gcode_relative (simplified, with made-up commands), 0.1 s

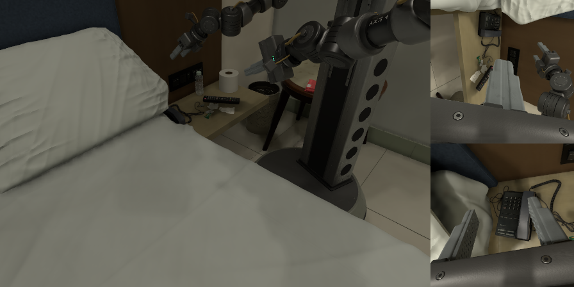R 377 -458 348, 45 -54 -71, -86 -49 -17, 60. L 350 26 453, 30 -77 -56, 2 -58 81, 0. Camera 807 685 797, -37 -71 -60, -88 47 -1

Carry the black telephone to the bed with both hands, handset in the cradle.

T1 G91 G1 X3.6 Y0.6 Z-4.1 A0.5 B1.2 C-3.2 S60.3
T2 G91 G1 X0.0 Y0.0 Z0.0 A0.0 B0.0 C0.0 S0.3
